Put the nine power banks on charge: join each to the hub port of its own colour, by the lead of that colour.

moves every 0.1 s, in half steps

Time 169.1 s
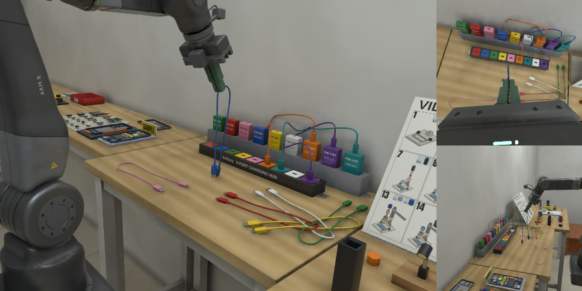C518 R503540483535588533582488444002e418475399

R446546554500490506500
R441546563498486509500
R435552566493480510500
R435560566488478511500
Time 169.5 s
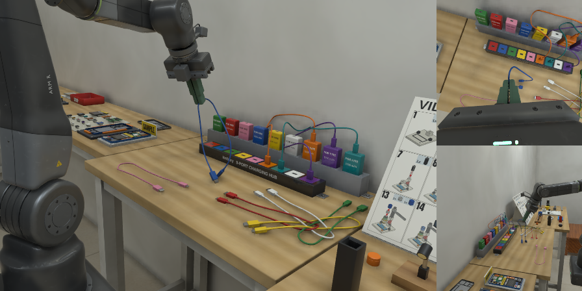C518 R490551496526591533589491455002e422474403

R434572564481476512500
R434584561474474517500
R434592559470474519500
R436594556467474519500
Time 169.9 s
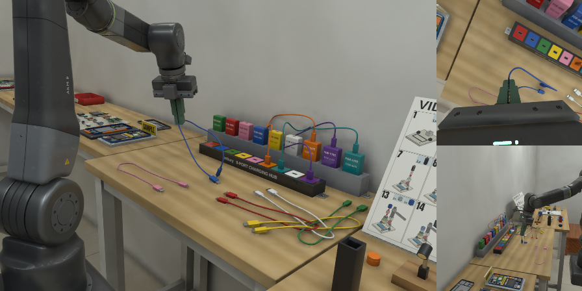C518 R476570510510598517596494474002e428476422

R440594551470474516500
R448592545475476513500
R457584539483480509500
R465572533490484505500
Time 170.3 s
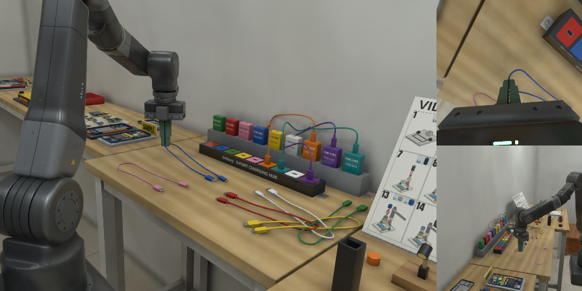C518 R465589519501600500600499491002e432482445

R473554527497488503500
R478536521
R485518514503498500500
R492506506
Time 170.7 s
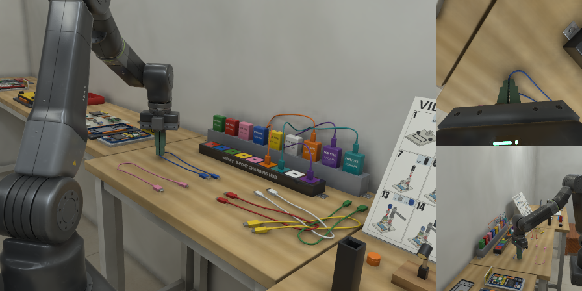C518 R461596524500600500600500495002e431486452

R496500502500500500500
hold
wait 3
R500500497500500500524
hold
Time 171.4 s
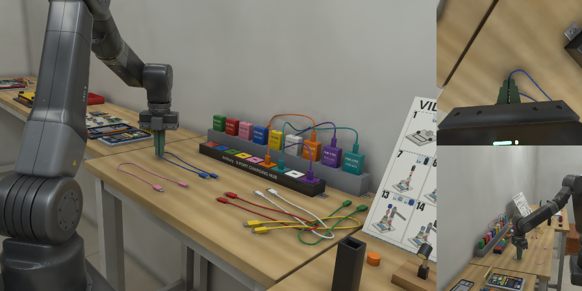C518 R461596524500600500600500495002e431486453

hold
hold
hold
hold
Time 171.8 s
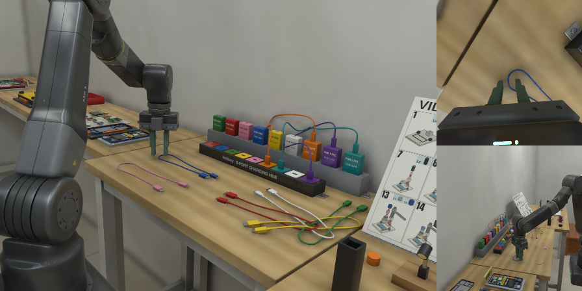C518 R461596524500600500600500495026e431486453

R500496497
R500488497
R501478499
R501466499
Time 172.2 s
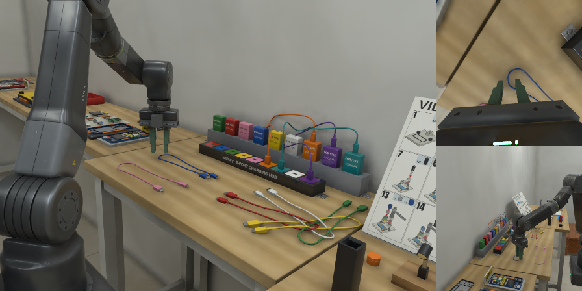C518 R461593524500600500600500495026e431485452

R501456496501498499500
R511450491500492494500
R525452482497484489500
R542464468489474482500
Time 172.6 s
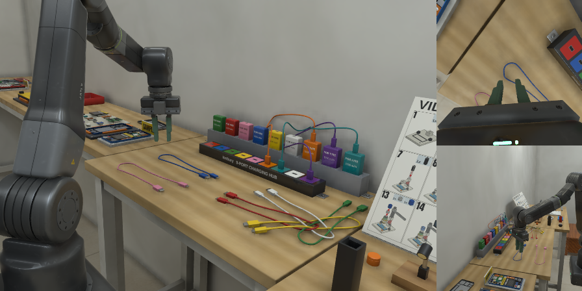C518 R464583522506600498600494504026e430483447

R556478456478466477500
R561488450469462475500
R563494449465462476500
R564500447459464479500
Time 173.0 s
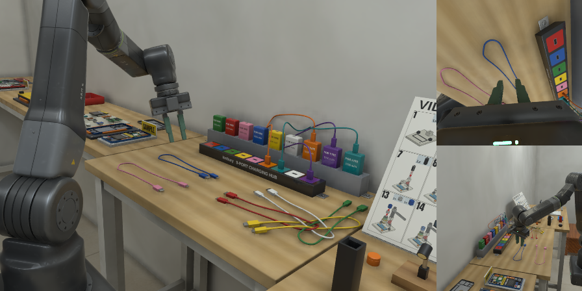C518 R478581511526595480592482534026e431483447

R564504447455466481500
R561508450452468484500
R558512450453472487500
R552516455457478491500
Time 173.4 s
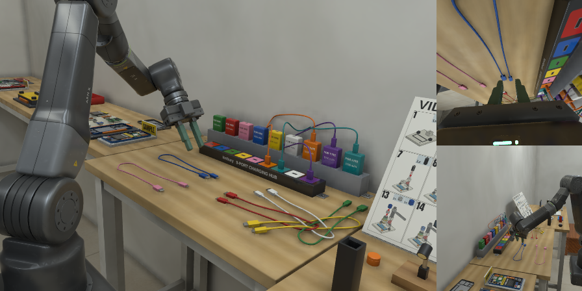C518 R491584501542580457580489559026e434487454

R540520461462484495500
R528526469473492497500
R517528478484498499500
R509518487
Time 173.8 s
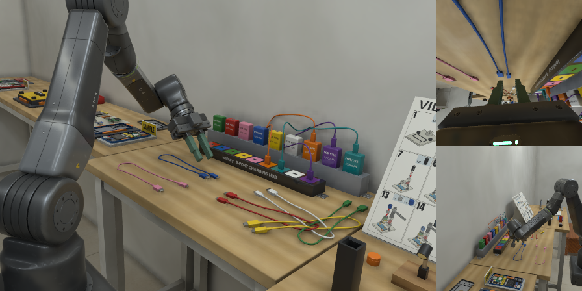C518 R496589495546571446577500564026e438491461

R503510494497502500500
R500504497
R499502499
hold
R499500499
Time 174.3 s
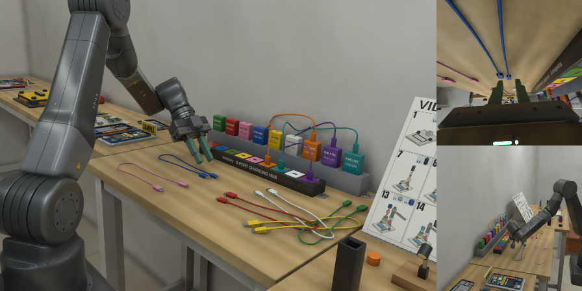C518 R496590495545570445577500564026e438492463

hold
hold
R500498497501500501495
hold
hold
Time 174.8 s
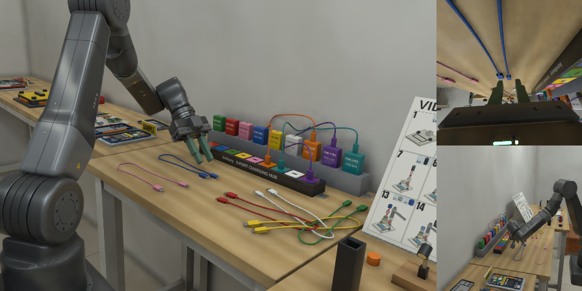C518 R496590495545571445577500564026e439492463

hold
R501498496
R512498484
R524500470
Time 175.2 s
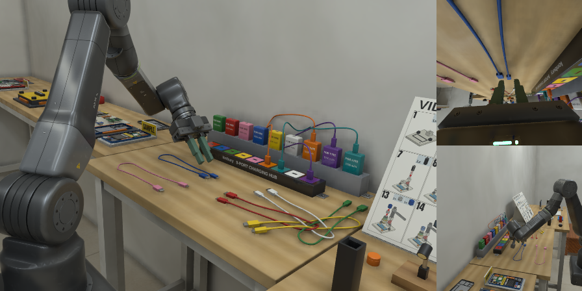C518 R497590494545571445577500564021e439492462

R532504462
R535506459
R531508460
R524512468
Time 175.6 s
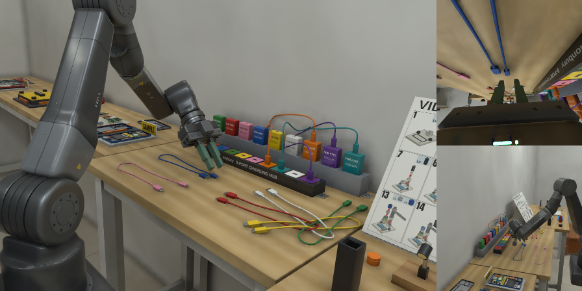C518 R504592486545571445577500564021e443491459

R515514481
R507516490
R503516494
R500514497
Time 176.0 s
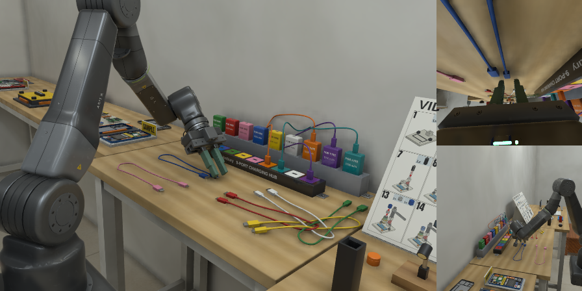C518 R507596483545571445577500564021e444491459

R496508502
R492502509
R491498510
R489498509
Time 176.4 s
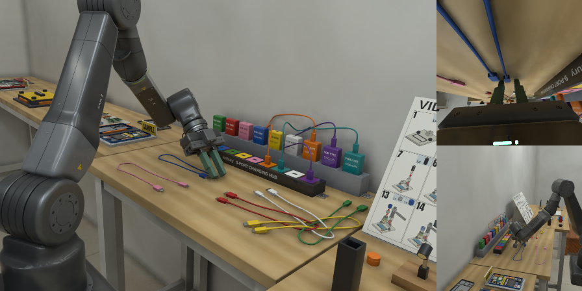C518 R505597485545571445577500564021e444492461

R490500508
R490500508
R492498509
R492498509
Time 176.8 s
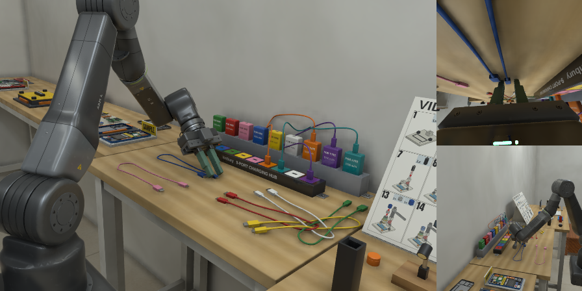C518 R504597487545571445577500564021e443493462

R493502505
R497506500
hold
hold
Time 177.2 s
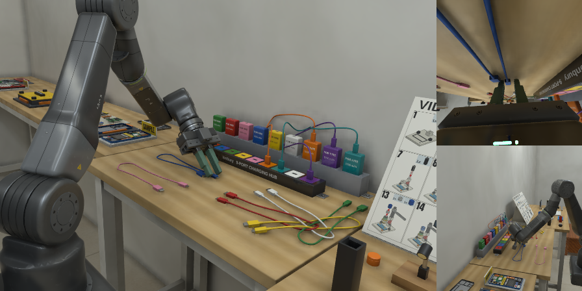C518 R503597488545571445577500564021e443493463

R500502497500498500479
hold
R500502497501500501500
hold
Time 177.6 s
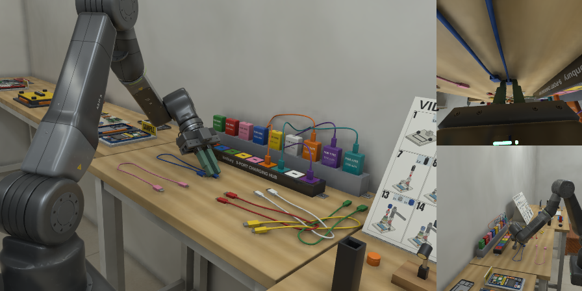C518 R503597488545571446577500564011e443493462

hold
hold
hold
hold
R500494497
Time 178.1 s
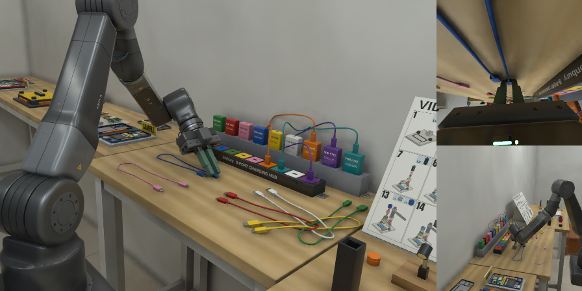C518 R503597488545571446577500564011e443493462

R500486497
R500474497
R500466500501500499500
R503458506512504495500
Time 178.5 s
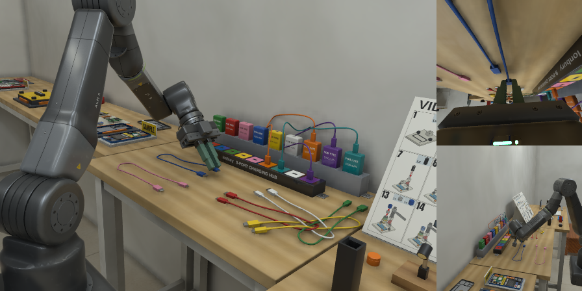C518 R503591488546571447577499564011e442491460

R511456512525508493500
R517460520539514490500
R521464527546520488500
R524466530552524487500
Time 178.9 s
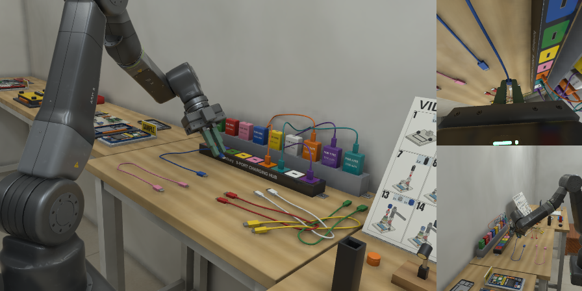C518 R507583494546581464583475550011e440486451

R526468531553526489500
R526470534552526490500
R529472537553528492500
R529472537552528493500
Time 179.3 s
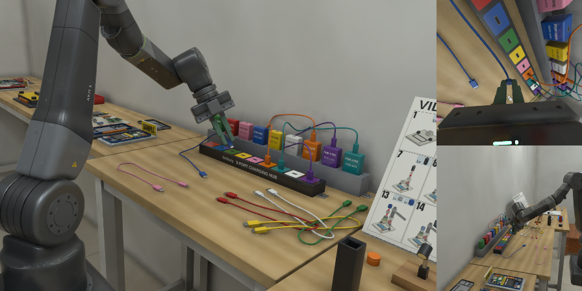C518 R513577501547587488588455518011e440483443

R530470535551528495500
R530470538552530496500
R532472539552530499500
R532474539552530502500
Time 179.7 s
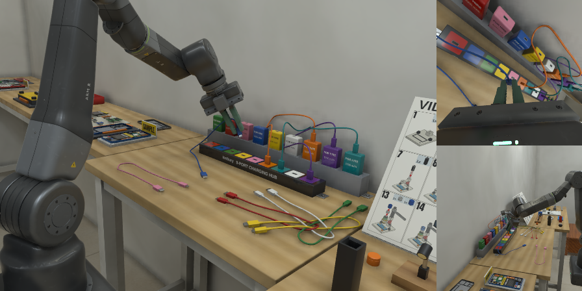C518 R520571510548587511587454480011e440481439

R533472541552530502500
R533472541551530503500
R535474539551530506500
R536476541553528507500
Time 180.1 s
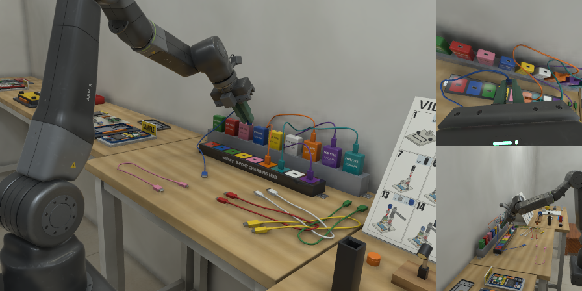C518 R527565519550580532579472446011e442481437

R535478542550528507500
R533484538544526510500
R529492534537520509500
R527502527524514506500
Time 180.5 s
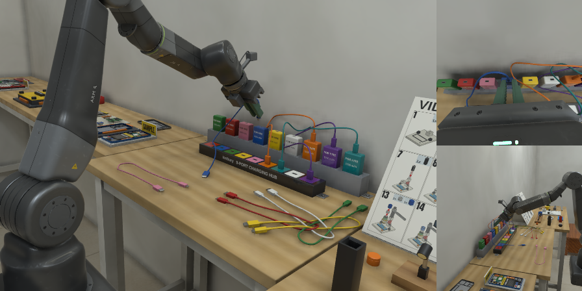C518 R535563528552571547569497428011e445483440

R521512522513508504500
R512512511
R503506503
R499502499
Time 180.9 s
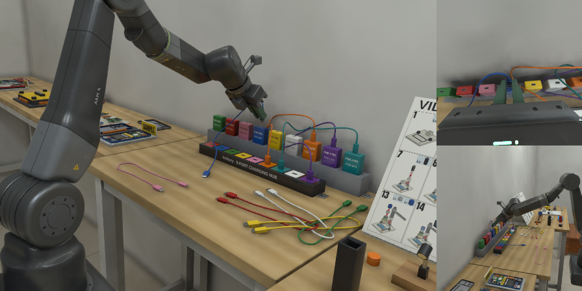C518 R537565530552570548567500426011e448484443

R499504499
hold
hold
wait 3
R499496499
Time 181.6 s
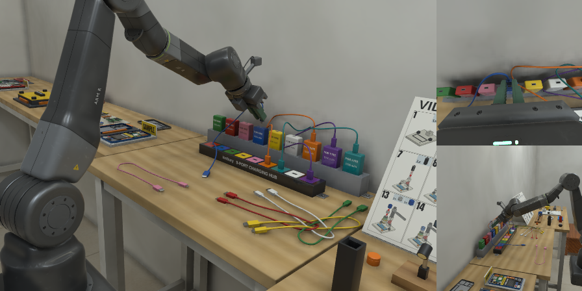C518 R537566530552570548567500426011e448485443

R497496497
hold
hold
hold
R504502504
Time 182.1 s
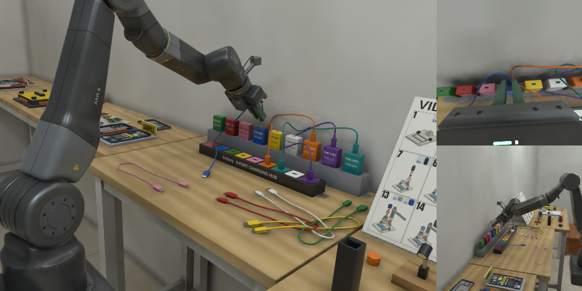C518 R537566530552570548567500426011e448484443

R509506508
R510508509
R507506504
R498504496
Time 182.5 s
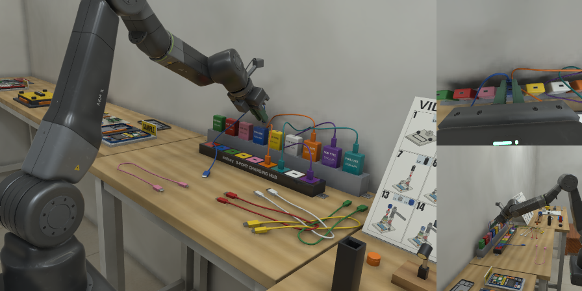C518 R539567532552570548567500426011e450486445

R489500488
R487498488
R491498492
R496498496
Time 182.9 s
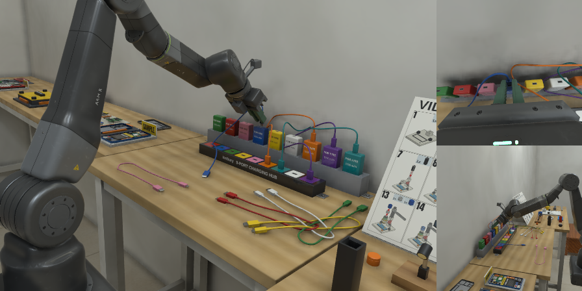C518 R537568530552570548567500426011e449485444

R497500497
R497504497
R499508499
R499508499
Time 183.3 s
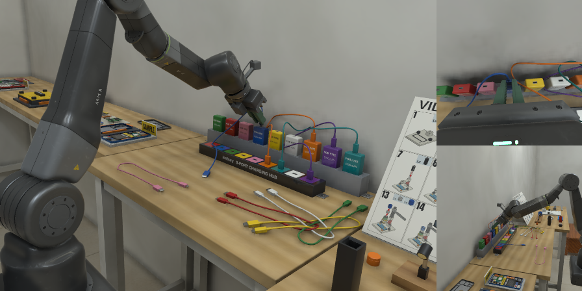C518 R537569530552570548567500426011e449485444

R500510497
R500512497
R499516499499500501500
R499518499
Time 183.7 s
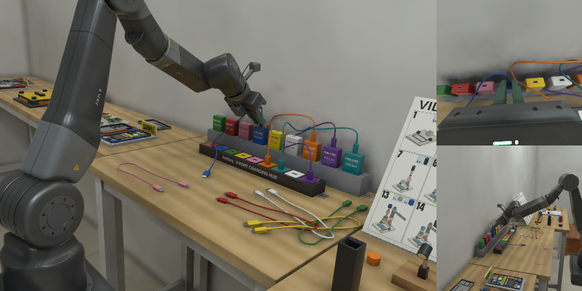C518 R537570530553570548568500426011e449485444

R499520499
R500522497
R500526497
hold
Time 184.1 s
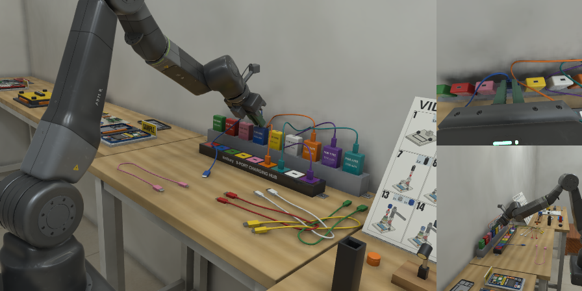C518 R537571530553569549568500426011e450485445

R500524500
R500514500
R500502500
R499500499
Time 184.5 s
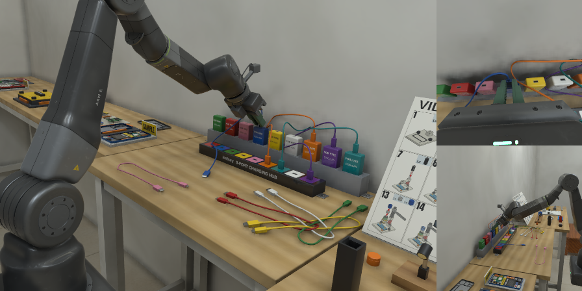C518 R537571530553570548568500426011e449485444

hold
hold
R499500499500500500519
hold
hold
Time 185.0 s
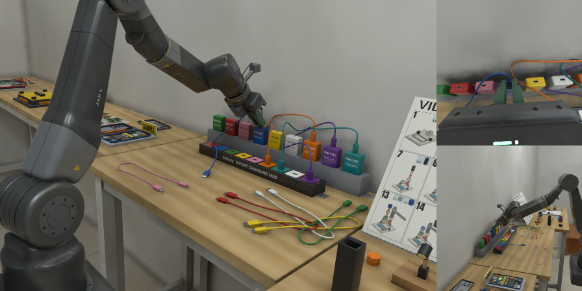C518 R537571530552570548567500426019e449485445

hold
hold
hold
R497494494
R492486490
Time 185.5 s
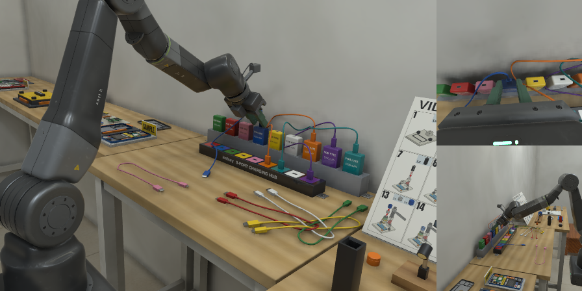C518 R536570530552571548567500426030e449485444

R484476482
R475466477
R467456471
R461448465
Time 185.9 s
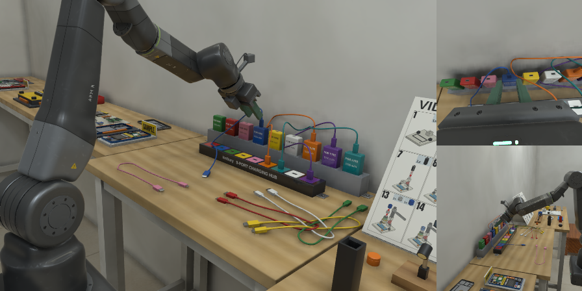C518 R531562524552570548567500426030e444482438

R457454458493498502500
R452472454478496504500
R451496453464494508500
R455514454453492514500
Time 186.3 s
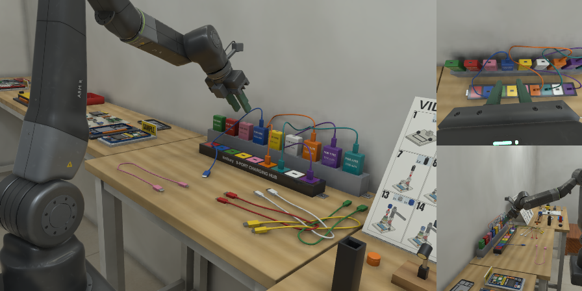C518 R521558515548580535570489430030e437478429

R461528457446490518500
R463532461445490523500
R464534462446490524500
R464534462448488528500
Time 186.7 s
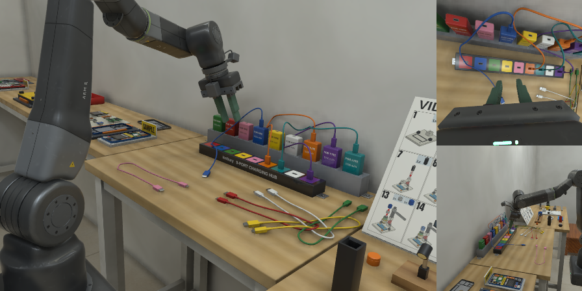C518 R513565506532595503578476443030e439480435

R466536464448488531500
R466534466451488534500
R467532468452488535500
R469532466454490536500
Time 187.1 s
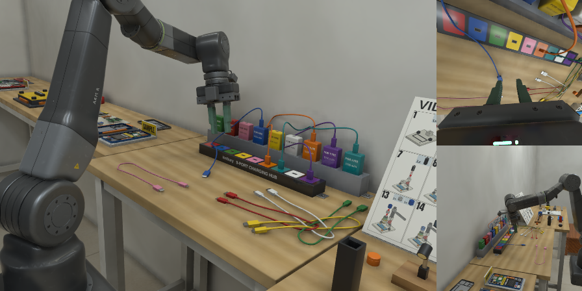C518 R505572499509595470589479459030e445485447

R470532468455490538500
R470532468457492539500
R473530470459494536500
R477528474465494533500
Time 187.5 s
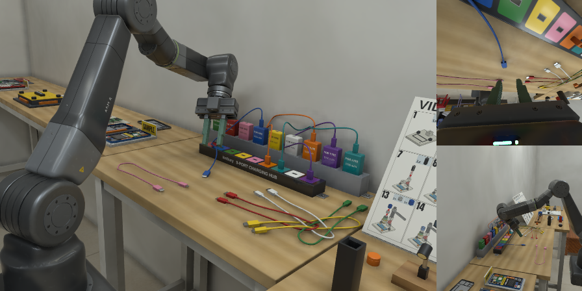C518 R499579493487581442595493469030e452494460

R483528477473496527500
R488530481481498515500
R491524486488500508500
R494514492
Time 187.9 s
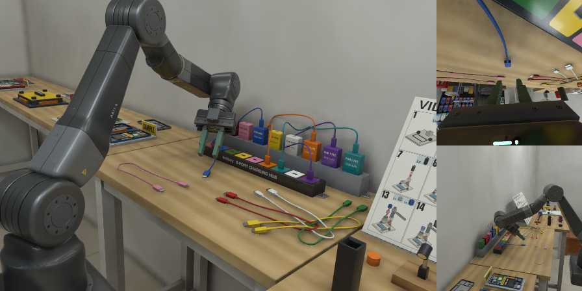C518 R497585490479570432596500471030e456500467

R498508496
R500504497
R501502499
hold
hold
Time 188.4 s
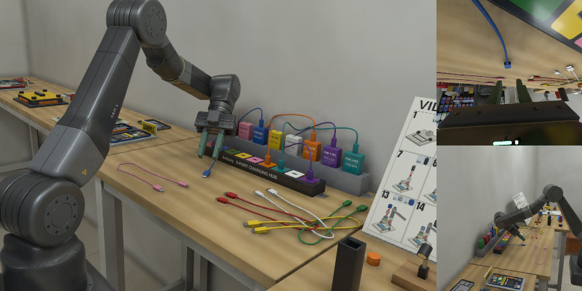C518 R497586490479571432596500471030e457501467

R499500499
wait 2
R499506499500502500500
R499516499
R499526499500504500500
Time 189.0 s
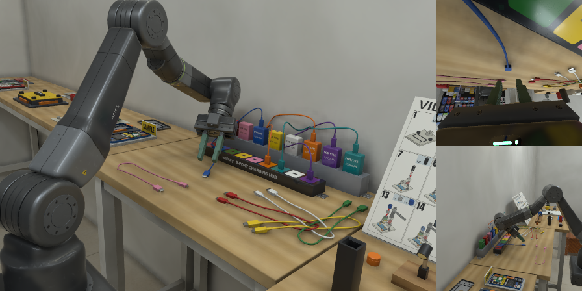C518 R497588490479570432595500470030e457501468

R499532499
R501532499500504500500
R501526499
R500518497
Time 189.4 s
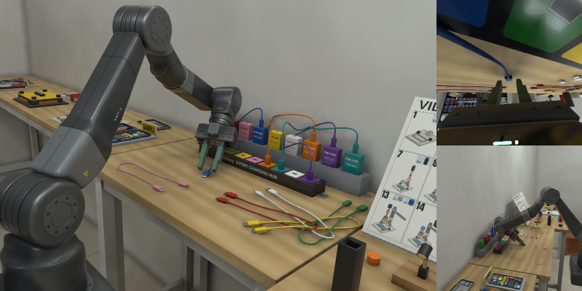C518 R497595490477570433595500467030e459504470

R499508499
R499502499
hold
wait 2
R501498499503500500484
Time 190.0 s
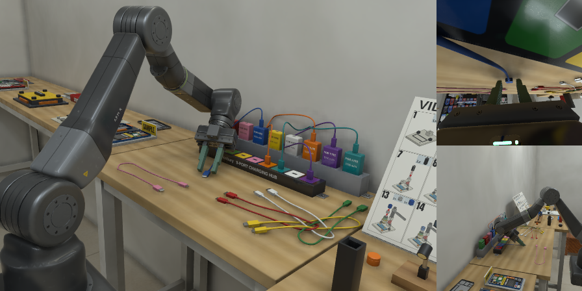C518 R497596490477570433595500468030e459505471

hold
R499498499500500500500
hold
hold
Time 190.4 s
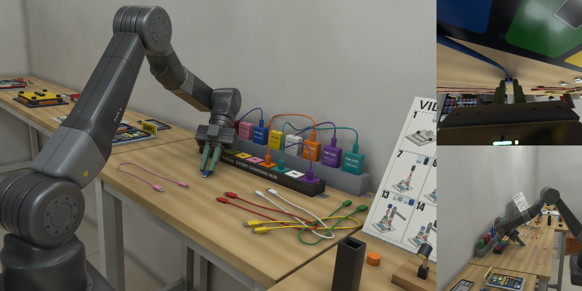C518 R497596490477571433595500468015e459504470

hold
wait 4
R500502497
R500504497
R500508497
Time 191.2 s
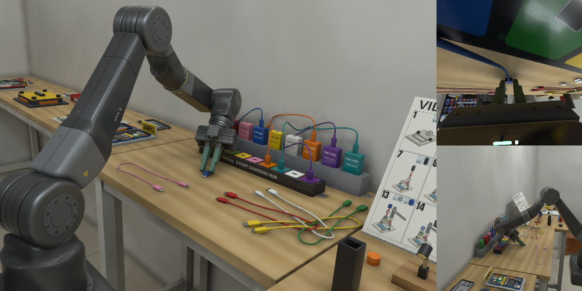C518 R497596490477571433595500468016e459505471

R500508497
R500508497
R500508497
R500508497
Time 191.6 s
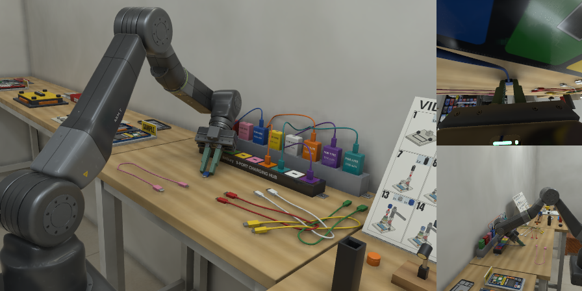C518 R497597490477571433595500468016e460505471

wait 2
R498502496500500500492
R498500496500500500492
R498500496501500499492
hold
